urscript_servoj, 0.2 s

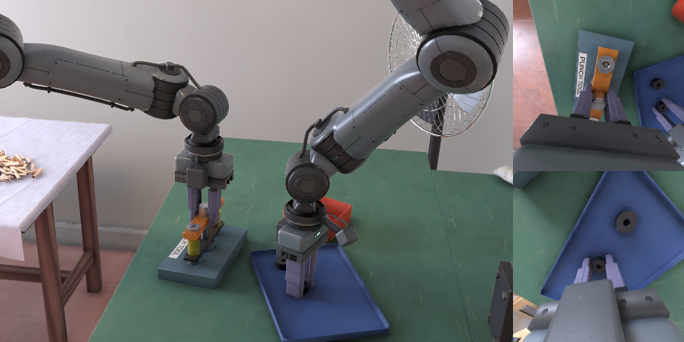R joints 17 44 -79 85 -33 -39 29, 236 -249 18, 0 0 -100, 96 -26 0, 28. L joints 11 2 -55 73 -39 -74 -88, 287 -52 89, 0 0 -100, 0 -100 0, 25. Torso joints 698. Base. Camera -756 -457 702, 87 26 -42, 30 -95 3
servoj([0.3049, 0.7600, -1.3702, 1.4823, -0.5821, -0.6891, 0.5034]) # right
rq_move(180) # right
servoj([0.1882, 0.0380, -0.9660, 1.2720, -0.6739, -1.2906, -1.5286]) # left
rq_move(186) # left
set_torso([0.698])
set_base([0.000, 0.000, 0.0000])

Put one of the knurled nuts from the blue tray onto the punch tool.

rq_move(210) # right
servoj([0.1879, 0.0373, -0.9646, 1.2735, -0.6758, -1.2925, -1.5286]) # left
rq_move(214) # left
